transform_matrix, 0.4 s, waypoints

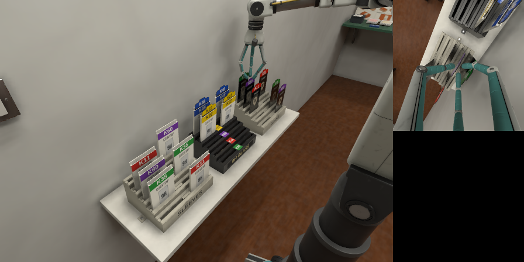R 531 -487 245, -5 0 -100, 100 0 -5, 21, tips 0 -17 199, 15 8 200, -14 8 199. Base. Camera 65 448 698, 51 -61 -60, -76 -65 0
matrix: 0.003 0.999 -0.046 0.531 1.000 -0.003 -0.002 -0.487 -0.002 -0.046 -0.999 0.245; gripper: 0.021; thumb: 0.000 -0.017 0.199; index: 0.015 0.008 0.200; middle: -0.014 0.008 0.199
base: 0.000 0.000 0.000

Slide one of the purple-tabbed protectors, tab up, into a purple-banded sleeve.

matrix: 0.003 0.999 -0.043 0.529 1.000 -0.003 -0.002 -0.486 -0.003 -0.043 -0.999 0.226; gripper: 0.008; thumb: 0.000 -0.010 0.199; index: 0.008 0.004 0.200; middle: -0.009 0.005 0.199
